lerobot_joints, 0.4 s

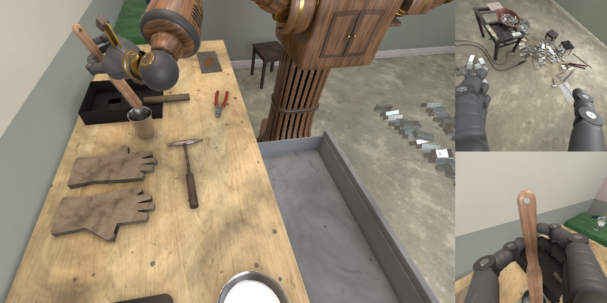R joints -40 126 67 -113 109 16, 358 -816 465, -71 -68 -16, -70 67 23, 15, tips 0 -17 144, 23 16 146, 0 16 146, -23 15 146. L joints 41 95 111 -117 100 -27, 452 628 584, 54 56 -63, 79 -60 15, 126, tips 0 76 145, 23 -74 147, 0 -74 147, -23 -74 147. Torso joints 711. Camera 959 -592 745, -65 11 -76, 16 99 1
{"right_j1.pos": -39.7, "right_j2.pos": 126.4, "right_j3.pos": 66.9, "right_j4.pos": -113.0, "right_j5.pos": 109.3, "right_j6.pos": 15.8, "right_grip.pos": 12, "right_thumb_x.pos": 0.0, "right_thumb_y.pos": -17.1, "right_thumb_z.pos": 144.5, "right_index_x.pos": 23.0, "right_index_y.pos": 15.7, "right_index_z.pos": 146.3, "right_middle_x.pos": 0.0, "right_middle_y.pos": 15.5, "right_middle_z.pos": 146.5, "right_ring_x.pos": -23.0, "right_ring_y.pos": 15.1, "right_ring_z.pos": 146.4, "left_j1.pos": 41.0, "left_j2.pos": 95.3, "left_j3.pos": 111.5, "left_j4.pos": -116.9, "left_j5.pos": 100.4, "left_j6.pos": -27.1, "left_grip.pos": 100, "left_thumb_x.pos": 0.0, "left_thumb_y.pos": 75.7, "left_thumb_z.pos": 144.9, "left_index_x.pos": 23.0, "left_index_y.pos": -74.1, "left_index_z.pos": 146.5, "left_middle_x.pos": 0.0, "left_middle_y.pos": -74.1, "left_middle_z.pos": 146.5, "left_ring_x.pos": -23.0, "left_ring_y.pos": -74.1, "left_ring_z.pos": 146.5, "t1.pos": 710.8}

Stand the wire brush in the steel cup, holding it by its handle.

{"right_j1.pos": -42.5, "right_j2.pos": 125.9, "right_j3.pos": 71.2, "right_j4.pos": -114.5, "right_j5.pos": 109.7, "right_j6.pos": 23.2, "right_grip.pos": 0, "right_thumb_x.pos": 0.0, "right_thumb_y.pos": 4.7, "right_thumb_z.pos": 134.5, "right_index_x.pos": 23.0, "right_index_y.pos": 2.5, "right_index_z.pos": 141.3, "right_middle_x.pos": 0.0, "right_middle_y.pos": 4.1, "right_middle_z.pos": 142.6, "right_ring_x.pos": -23.0, "right_ring_y.pos": 3.6, "right_ring_z.pos": 142.0, "left_j1.pos": 41.5, "left_j2.pos": 94.7, "left_j3.pos": 111.6, "left_j4.pos": -117.3, "left_j5.pos": 100.9, "left_j6.pos": -27.4, "left_grip.pos": 100, "left_thumb_x.pos": 0.0, "left_thumb_y.pos": 75.8, "left_thumb_z.pos": 144.9, "left_index_x.pos": 23.0, "left_index_y.pos": -74.1, "left_index_z.pos": 146.5, "left_middle_x.pos": 0.0, "left_middle_y.pos": -74.1, "left_middle_z.pos": 146.5, "left_ring_x.pos": -23.0, "left_ring_y.pos": -74.1, "left_ring_z.pos": 146.5, "t1.pos": 710.8}
